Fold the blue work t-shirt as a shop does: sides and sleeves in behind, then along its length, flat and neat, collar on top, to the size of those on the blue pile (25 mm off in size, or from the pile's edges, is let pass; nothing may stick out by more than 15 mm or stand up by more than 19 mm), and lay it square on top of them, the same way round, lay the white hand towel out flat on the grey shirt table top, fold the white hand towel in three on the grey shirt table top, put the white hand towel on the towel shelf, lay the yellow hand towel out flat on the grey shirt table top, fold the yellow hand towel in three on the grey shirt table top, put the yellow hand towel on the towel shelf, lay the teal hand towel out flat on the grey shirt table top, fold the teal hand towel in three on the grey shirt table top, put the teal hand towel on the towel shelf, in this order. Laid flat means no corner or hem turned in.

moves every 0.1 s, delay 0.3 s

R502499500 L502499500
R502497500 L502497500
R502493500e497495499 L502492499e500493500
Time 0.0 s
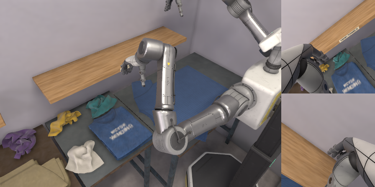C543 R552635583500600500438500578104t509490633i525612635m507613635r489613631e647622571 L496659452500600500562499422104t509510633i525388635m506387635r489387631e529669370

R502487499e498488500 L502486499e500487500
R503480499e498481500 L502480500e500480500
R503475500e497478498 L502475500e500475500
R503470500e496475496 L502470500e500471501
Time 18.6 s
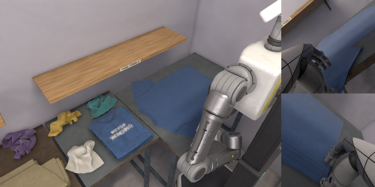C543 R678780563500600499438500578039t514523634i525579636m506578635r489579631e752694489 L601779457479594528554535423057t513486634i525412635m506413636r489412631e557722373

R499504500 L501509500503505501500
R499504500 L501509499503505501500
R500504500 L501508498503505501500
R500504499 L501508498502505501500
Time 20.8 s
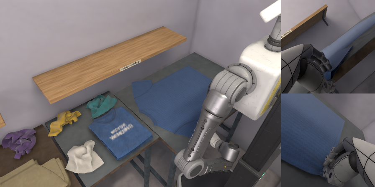C543 R677783565500600500437500578001t519548628i524563632m506568633r489569631e750697489 L603786459477587545538550422015t518457629i524428633m506424633r489420631e554723377

Rt498496502i500501501r500497500 L496494504483499492500t501483496i499511498m500504499r500505500
R498500500t498495502i501502501r500498500 L496494505483499491500t502473492i499515497m500506498r500504500e493498502
Rt499499501i500500501m500499501r500498500 L497495504484500491500t502478492i499514496m500507498r500503500e493499505
R498500501t499500500 L497495504484500492500t500491497i499508498m500505499r500504500e494500507
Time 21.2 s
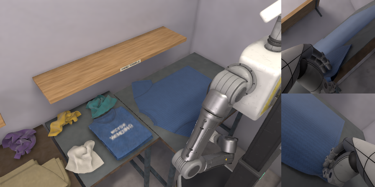C543 R677783565500600500438500578003t518544631i524562633m506566633r489564631e750697490 L602785460486596526543530415022t516464632i524427635m506425634r489426631e551722376

R498500501t500506498i500497499m500498500r500498500 L497496503487500493500t499494498i499507498m500504500r500504500
R498500501t500508498i500497499m500498500 L497497504490500495500t499496499i499506499r500504500
R498500501t500512496i500495498m500497499 L498498503495500497500t500489496i499511497m500504499
R498500501t500510496i499495498r500499500 L498498503498500499500t500490496m500504499r500503500
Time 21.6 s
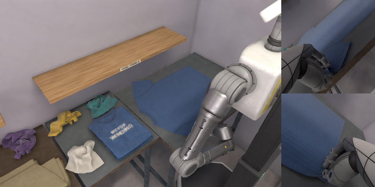C543 R676783565500600499438501578002t518544631i524560633m506563634r489562631e749697490 L602783461497600504545505411001t519450629i524434633m506431633r489430631e549721378

R498500501t501515493i499491497m500496499r500498500 L498499502t501482491i499515494m500507498
R498500501t500513494 L498499503t501481490i499516494r500502500
R498500502t502521490i498486495m500495499 L498500503t501480490i498517494m500507498
R498500501t502520490m500496499r500498500 L498500502t501480490i498518494r500502500
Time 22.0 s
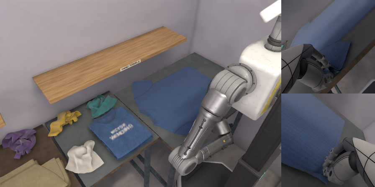C543 R676783566500600499438501578000t519549630i524559633m506560633r489561631e749697491 L601783462500600499545499411000t519450629i524434634m506434633r489434631e548722380

R498500501t502523488i497485493m500495498 L498500502t501479489i498519493m500507497
R498501501t502523487i497483492m500495498r500498500 L498500502t502479489i497520492m500508497r499502500
R498501501t502524487r500498500 L499500502t502479489r499502500
Rt502524487 Lt502479489
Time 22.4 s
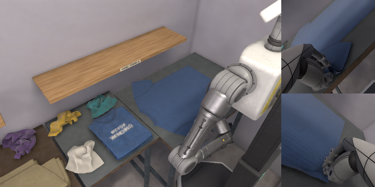C543 R675783567500600499437500578000t519551630i524559634m506555632r489558631e749698492 L600783464500600499545500411000t519448629i526434635m506435633r489436631e548722381

Rt502524487i496483493 Lt502479489i498521492
Rt502524487r500499500 Lt502479489m500507498
Rt502524487i496482493m500496499 Lt502478488r500501500
Rt502524487i496482492r500499500 Lt502478488m499508497
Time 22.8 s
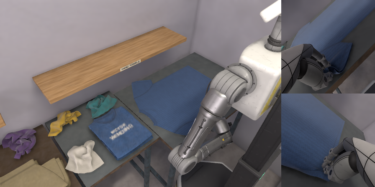C543 R675783567500600499438500578000t519552630i526558634m506554632r489556631e749698492 L600783464500600499545500411000t519448629i525434635m506436633r488438631e548722381

Rt502524487i494482492m499496499r500499500 Lt502478488i495521491m499509496r500502500
Rt502522487m499495498r500498500 Lt502478488
Rt502522487 Lt502478488i496522491
Rt502522488i492483492 Lt502478488
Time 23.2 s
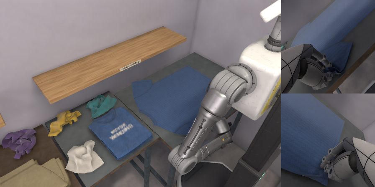C543 R675783567500600499437500578000t520555629i529557634m506553632r489555631e749698492 L600783464500600499545500411000t519447630i526434635m506437634r488439631e548722381

Rt502522488r500499500 Lt502477488
R499501499500500500500t502521488 Lt502477488
Rt501518489i491484493m500498500r500499500 Lt502477488
Rt501518489 Lt502477487
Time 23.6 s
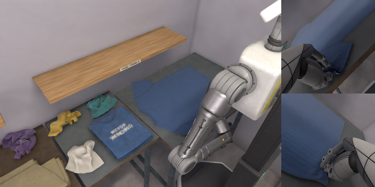C543 R675783567500600500438500578000t521560628i530555634m506549630r489553631e748698492 L600783464500600499545500411000t519447630i525434636m506437634r488440631e548722381

Rt501518489i492482492 Lt502477487i496524490m500508496r500501500
Rt502520488i494477490r500499500 L499500500t502477487
Rt502520488i494476489m500499499 Lt502477487
Rt502520487 Lt502477487
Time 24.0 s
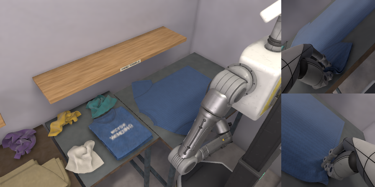C543 R674783567499600500437500578000t520558629i527560636m506548631r489553631e749698492 L600783464500600500545500411000t519447630i525433636m506437634r488440631e548722381

Rt502521487 Lt502477487
Rt502521488 Lt502477487
R500501500t502521488 L500499500t502477487
R500499500t502521487 L499497500t502477487
R500496500t502521487 L500494500t502477487
R500493500t502521487 L500492500t502477487
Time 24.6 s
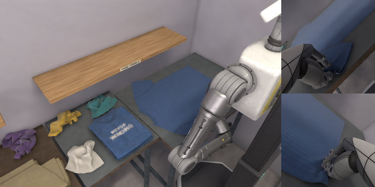C543 R674783567499600500437500578000t520558629i527560636m506548630r489552631e749698492 L600783464500600500545500411000t519447630i525433636m506437634r488441631e548722381

R500490499t502521488 L500491499t502477487
R500488499t502520488m500499500 L499491498t502477487
R500489499t502520488 L500492498t502477487e497500502
R500491500t502520487 L500493499t502477487
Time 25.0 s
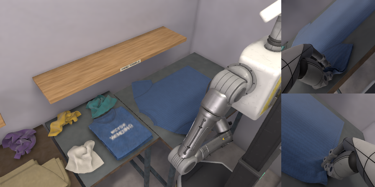C543 R675781567500600499438500578000t520559629i527561636m506548630r489552631e750697492 L600780464500600499545499411000t519447630i524433636m506437634r488441631e548722381

R500494500t502521487r500504500 L500496500t502477487
Rt502521487 L500498499t502477487
Rt502520487 Lt502477487
Rt502520487 Lt502477487
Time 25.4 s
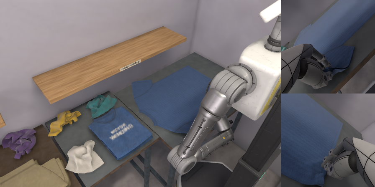C543 R675777567500600500437500578000t520559629i527561636m506548631r489552631e751695493 L600777464500600499545500411000t519447630i524433636m506437634r488441631e547722381

Rt502520487 Lt502477487
Rt502520487 Lt502477487
Rt501520488i494477490 Lt502477487
Rt500511494i495481492m500502501r500501500 Lt502477487
R500499498t498495502i497490496m501507503r500502500 Lt502477487
R501499497501500501500t496481505i499499498m501514504r500507500 Lt502477487
R501500496502500501500t497485505i497498499m501509503r500503500 Lt502477487
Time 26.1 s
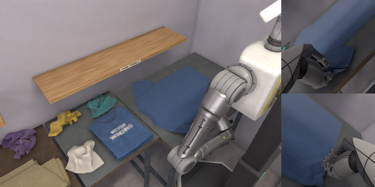C543 R675777567500600499438500578000t520559629i526562637m506548631r489556631e751695493 L600777464500600499545500411000t519447630i524433636m506437634r488441631e547722381

R501500496502500502500t497484504i498501499m500508502r500504500 Lt502477487
R501500496502500502500m500503501 Lt502477487
R502501496502500501500t499493500i500506500m500505500r500505500 Lt502477487
R501501495502500501500t500498500i500502500m500502500r500502500 Lt502477487
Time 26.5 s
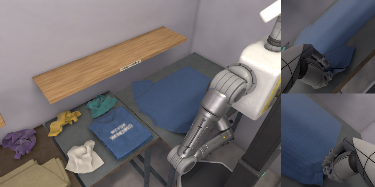C543 R675777567499600501438498578000t518544634i525560635m507559635r489561631e751695491 L600777464500600499545499411000t519447630i524433636m506437634r488441631e547722381

R501501496502500502500t499496500i500504500m500504500r500504500 Lt502477487
R502501496502500502500i500502500r500502500 Lt502477487
R502501497502500501500t499494500i500505500m500505500r500505500 Lt502477487
R501501498502500501500t500498500i500502500m500502500r500502500 Lt502477487
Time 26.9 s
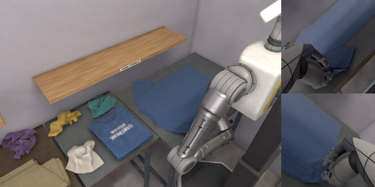C543 R676778566496600503438495578010t516538634i525564635m506564635r488565631e751696487 L600777464500600499545499411000t519447630i524433636m506437634r488441631e547722381

R500502499t499496500i500504500m500504500r500504500 Lt502477487
R500504499t499494500i500507500m500507500r500506500 Lt502477487
R500506498t498491500i500509500m500510500r500509500 Lt502477487
R500508498t498490500i500510500m500510500r500511500 Lt502477487
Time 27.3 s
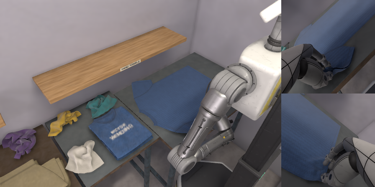C543 R676778565494600506438492578019t516533634i525568635m506568635r488569631e751697484 L600777464500600499545500411000t519447630i524433636m506437634r488441631e547722381

R499509498t498489500i500510500m500510500r500511500 Lt502477487
R499508498t498490500i500510500m500509500r500510500 Lt502477487
R500506498 Lt502477487
R501505498t500499500i500499500m500499500r500499500 Lt502477487
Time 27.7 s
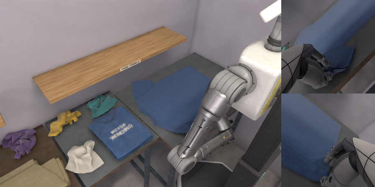C543 R676782565494600506438492578041t514522634i525579635m507580635r488581631e749699483 L600777464500600499545500411000t519447630i524433636m506437634r488441631e547722381

R500505499t500497500i500499500m500499500r500498500 Lt502477487
R500505500501500501500t500499500i500498500m500499500 Lt502477487
R499504500t500502500r500496500 Lt502477487
R499504500t501510500i499495500m500498500r500494500 Lt502477487
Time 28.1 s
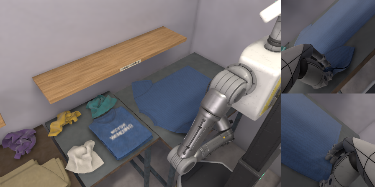C543 R676783565495600506438492578051t513518634i525585635m507585635r488586631e749699484 L600777464500600500545500411000t519447630i524433636m506437634r488441631e547722381

R498504501502500501500t502522497i499489499m500494499 Lt502477487
R498504502502500502500t503534492i499483497m500491498 Lt502477487
R498504502t504536489i499482496m500489498r500497500 Lt502477487
R498501502t501519493m500490498r500494500 Lt502477487
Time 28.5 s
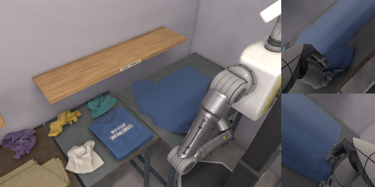C543 R676783565494600506438492578049t513518634i525582635m507584635r488581631e749699484 L600777464500600500545500411000t519447630i524433636m506437634r488441631e547722381

R499500501502501501500t498501501i500496500m500494500r500492500 Lt502477487
R499499501t497496503i500498501r500493500 Lt502477487
R499499501501500501500t497491504i500501501m500500501r500498500 Lt502477487
R498500501501500501500t497485505i501505502m500502502r500501500 Lt502477487
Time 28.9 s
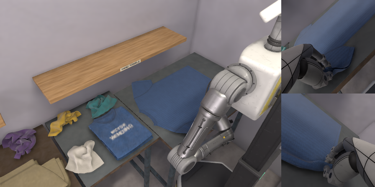C543 R675784566493599508438489577003t519550627i524566632m507571633r488576631e747701483 L600777464500600499545499411000t519447630i524433636m506437634r488441631e547722381

R498500502502500501500t497483505i501508502m500503502r500503500 Lt502477487
R498500501502500501500i501505502m500500502r500499500 Lt502477487
R499501501501500501500t498487504i500501501r500499500 Lt502477487
R500502501501500501500t498492503i500498500m500498500r500498500 Lt502477487
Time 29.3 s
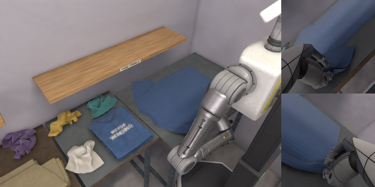C543 R674783567491599510438487578013t517541631i524568634m507571634r488572631e746702482 L600777464500600499545500411000t519447630i524433636m506437634r488441631e547722381

R500502501502500501500t499498501i500497499m500498499r500496500 Lt502477487
R501503501502500502500t500507498i499493498m500496498r500493500 Lt502477487
R501504501503500502500t501516495i499489497m500494498 Lt502477487
R500504501503500502500t502524490i498486495m500492497 Lt502477487
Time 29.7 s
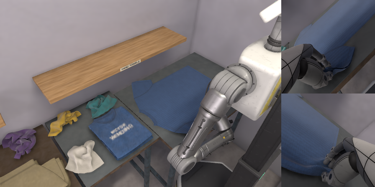C543 R673783568489599512438484577019t516536633i525571636m507570636r489571631e746702481 L600777464500600499545500411000t519447630i524433636m506437634r488441631e547722381

R498502501503500503500t502525488i498486494m500492497r500498500 Lt502477487
R498501500504500503500t502522489i498486494m499492497r500498500 Lt502477487
R498500500504500503500t502522489r500498500 Lt502477487
R498500500505500503500t502523488i499484494m500493498r500498500 Lt502477487
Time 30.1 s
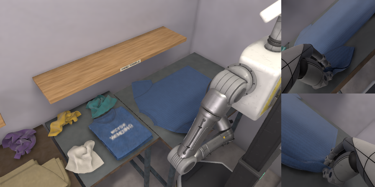C543 R674784568487598515439480577001t518547630i524562633m507564633r489565631e744704479 L600777464500600499545500411000t519447630i524433636m506437634r488441631e547722381

R498501500506500505500t502524488m500493498r500498500 Lt502477487
R499501500506500505500t502524488i498483494m500492498r500498500 Lt502477487
R499501500504500503500t502525487i497482493r500498500 Lt502477487
R498501501t502525488m500491497r500498500 Lt502477487
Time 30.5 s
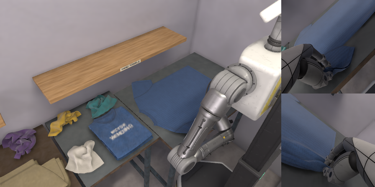C543 R673784569482596521440472575000t518547630i524563634m506563633r489562631e741707474 L600777464500600499545500411000t519447630i524433636m506437634r488441631e547722381

R498501501t503526487i498481492 Lt502477487
Rt503526486m499491496r500499500 Lt502477487
Rt503526486i498480492m499490496r500499500 Lt502477487
Rt503526486r500499500 Lt502477487
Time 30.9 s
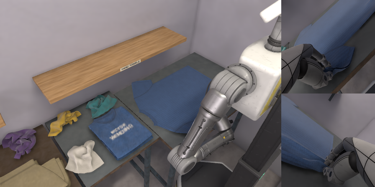C543 R672783569478594526441466573000t518548631i523563634m507562634r489560631e740708473 L600777464500600499545500411000t519447630i524433636m506437634r488441631e547722381

Rt503527486r500499500 Lt502477487
Rt503527486r500499500 Lt502477487
Rt503527486i499479492 Lt502477487
R500500499t503527485i499479491r500499500 L501499499t502477487
R500498499499500499500t503528485m500490495 L501499498t502477487
R502495498498500499500t503528485i499479491 L503500496t502477487
R503492496497500498500t503528485 L504500494t502477487
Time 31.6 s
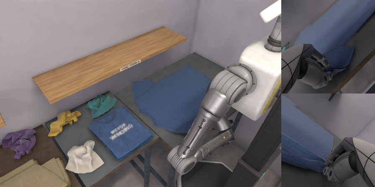C543 R672783569478594526441466573000t518547631i523563635m506561635r489558631e740708472 L600777464500600499545500411000t519447630i524433636m506437634r488441631e547722381

R505490494497500497500t503528485r500499500 L506500494t502477487
R505490493496500497500t503528485m499489495 L506500494t502477487
R506493492496500497500t503528485i492483492 L506500493t502477487
R506496492496500497500t503528485 L505500492t502477487
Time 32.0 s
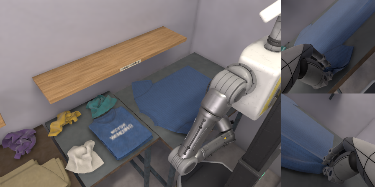C543 R673781568481596522440471575000t518548631i529559634m507561634r489557631e743705473 L602777462500600499545499411000t519447630i524433636m506437634r488440631e549722380

R506498492497500497500t503528485 L505501491t502477487
R506499491497500497500t503528485i497479490 L505502491t502477487
R506499490497500497500t503527485 L505501491t502477487
R507500491497500497500t503527486r500499500 L505501492t502477487
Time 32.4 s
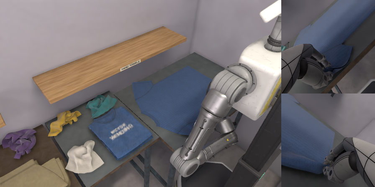C543 R676779565485597517439477576000t519549631i524562636m507560634r489556631e747701474 L604777460500600499545500411000t519447630i524433636m506437634r488440631e550722378

R508500491496500497500t503527485i490484493m499489495 L505501493t502477487e501500498
R508499490496500497500t503527485 L506501493t502477487e502500499
R508499489497500497500t503527485i491482492 L506501492t502477487
R509499489497500497500t503526486 L506501491t502477487
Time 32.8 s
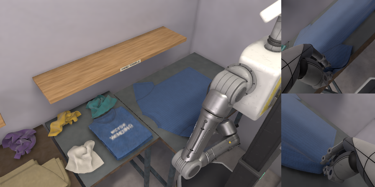C543 R679780561489599513439483577000t519550631i531559634m507561635r489556631e750698474 L606778456500600500545500411000t519447630i524433636m506437634r488440631e552722376

R508499490497500498500t503526486i492480491m499488495 L505501492t502477487
R506499491497500498500t503526486r500499500 L504501495t502477487
R504499493t503526485 L502501496t502477487
R502499495t503526485i493478490 L501500497t502477487
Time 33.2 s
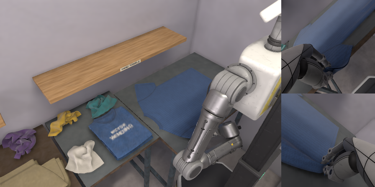C543 R683779557493599508438489578000t519551631i530560635m506561635r489555631e753694474 L609778453500600499545500411000t519447630i524433636m506437634r488440631e553722374

Rt503526485 Lt502477487
R500500499t503526485 Lt502477487
Rt503527485i489482492m500488494 Lt502477487
Rt503527485 Lt502477487
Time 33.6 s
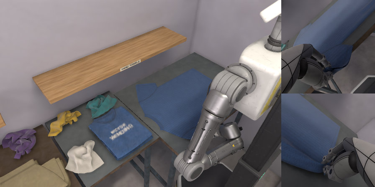C543 R684779555494600507438491578000t519551631i532559635m506560635r489554631e754692473 L610778452500600499545500411000t519447630i524433636m506437634r488440631e554722373

Rt503526485i490481491 Lt502477487
Rt503526485i492478489r500499500 Lt502477487
Rt503526485i496475489 Lt502477487
Rt503526485 Lt502477487
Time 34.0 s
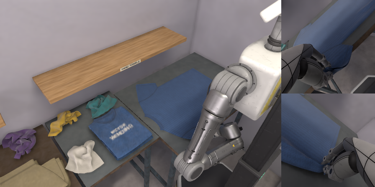C543 R684780555494600507438491578000t519552631i525563636m506560635r489554631e754692473 L610778453500600499545500411000t519447630i524433636m506437634r488440631e554722373

Rt503526485i492477490 Lt502477487
Rt503526485i496475489 Lt502477487
Rt503526485 Lt502477487
Rt503526485i491478490 Lt502477487
